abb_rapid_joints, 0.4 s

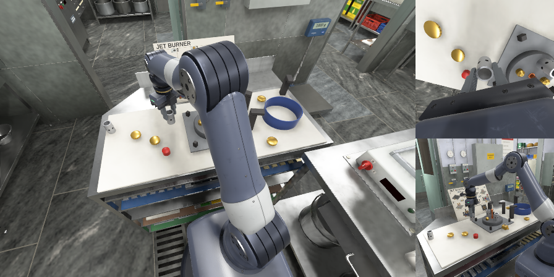R joints -18 40 66 1 74 -19, 563 164 138, 0 1 -100, 59 -81 -1, 36. Torso joints 479. Base. Head -14 52. Camera 14 136 647, 60 -15 -79, -24 -97 0
MoveAbsJ [-17.7,40.1,65.5,0.6,74.2,-18.7], vmax, fine, tool0;
g_MoveTo 35.5;
Set_torso [478.9];
Set_base [0.0,0.0,0.0];
Set_head [-14.0,52.1];

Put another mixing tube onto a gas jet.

MoveAbsJ [-7.8,36.4,71.8,0.4,71.7,-28.6], vmax, fine, tool0;
g_MoveTo 0.5;
